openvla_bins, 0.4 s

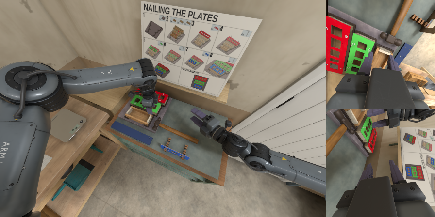R 156 32 566, -56 -52 64, -15 -69 -70, 50. L -70 2 660, 3 57 82, -18 81 -56, 44. Base. Head 8 58. Camera 728, 0 -53 -85

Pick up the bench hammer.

128 128 128 128 128 128 136 157 155 128 116 125 177 120 128 128 128 128 128
